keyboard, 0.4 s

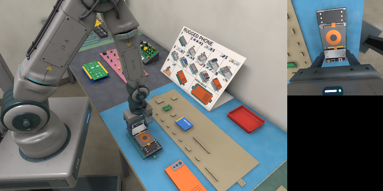R -23 672 521, -1 100 0, -84 0 -54, 70. Base. Camera 1523, 0 68 74, 100 0 0

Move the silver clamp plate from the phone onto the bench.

> a4 r19 w10 x10
